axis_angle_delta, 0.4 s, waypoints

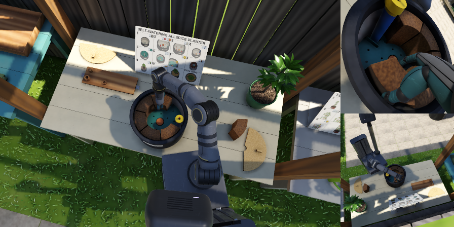R 475 149 170, 28 -8 -96, -91 28 -29, 57, tips 12 6 104, 20 75 105, 5 76 105. Base. Camera 36 161 1395, 28 -4 -96, -14 -99 0

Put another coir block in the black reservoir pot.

position: 0.0 0.0 1.1; gripper: 6.5; thumb: 0.0 -0.6 -0.1; index: 0.0 0.1 0.0; middle: 0.0 0.1 0.0
base: 0.0 0.0 0.0
